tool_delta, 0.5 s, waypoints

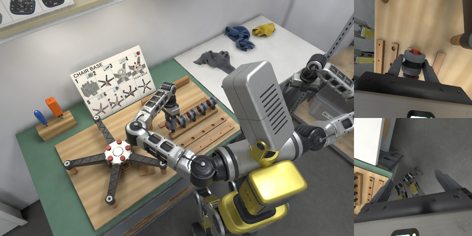R 576 866 748, 0 100 0, 96 0 -29, 110. L -38 1015 685, 4 95 -32, -56 29 78, 49. Base. Camera 1124, 0 81 58, 100 1 0

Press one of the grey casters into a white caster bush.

R500500500 L580492441492501530490
